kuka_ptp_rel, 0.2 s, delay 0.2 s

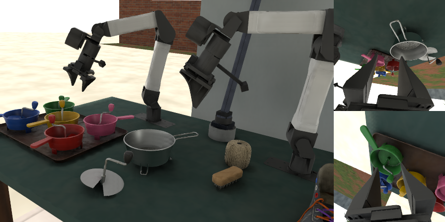R joints -38 -12 116 50 92 -69, 273 -529 137, 31 -30 -90, -43 80 -41, 46. L joints 63 -5 98 58 90 -1, 210 12 180, 22 -43 -88, 89 45 0, 46. Camera 881 438 402, -74 -60 -31, -64 76 6

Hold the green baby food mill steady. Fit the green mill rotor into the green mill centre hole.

R: PTP_REL {A1 0.34, A2 -0.70, A3 0.76, A4 -0.46, A5 0.29, A6 0.37}
